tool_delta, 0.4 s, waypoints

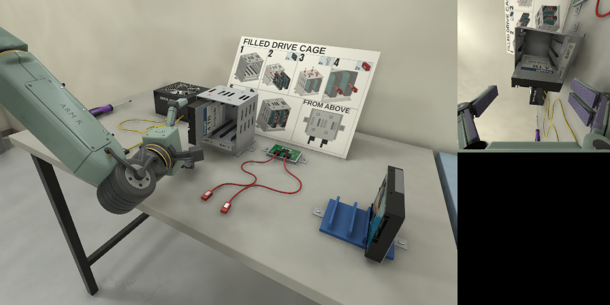R -85 267 556, 26 3 96, 12 99 -6, 120. Base. Camera 368, 2 51 86, 100 -4 0

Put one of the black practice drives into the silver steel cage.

R495490499476495420500 B500500500
